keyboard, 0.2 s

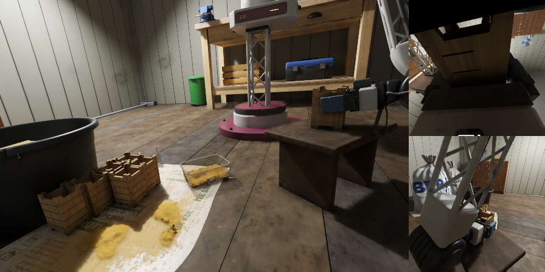R 352 104 582, -77 14 62, -63 0 -78, 94. Camera 377, -3 29 96, 100 9 0

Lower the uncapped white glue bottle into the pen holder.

> a1 r25
